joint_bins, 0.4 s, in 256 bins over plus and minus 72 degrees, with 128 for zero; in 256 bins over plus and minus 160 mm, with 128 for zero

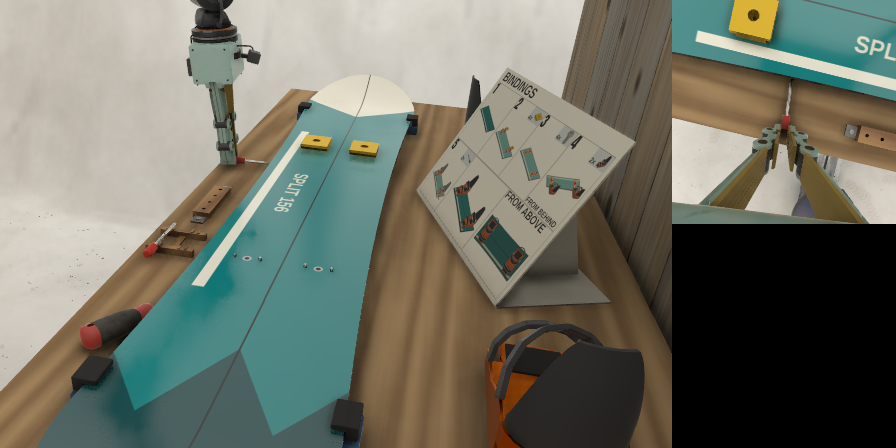R joints 58 41 101 -3 33 30, 457 -694 -4, 2 -9 -100, -100 -8 -1, 12. Torso joints 20. Base. Camera -760 -1088 483, 88 11 -46, 15 -99 7

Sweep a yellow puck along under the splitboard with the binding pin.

132 132 118 129 133 121 0 128 128 128 128
